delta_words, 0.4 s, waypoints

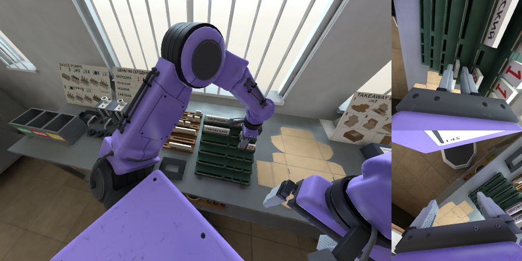R 197 312 24, 0 100 0, -73 0 68, 94. L 228 523 353, 0 100 0, 20 0 98, 22. Base. Head 43 51. Camera 693, 0 78 63, 100 0 0

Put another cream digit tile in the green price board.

R left 1 away 1 L left 85 up 28 away 8 ccw 25 B500500500 E500498
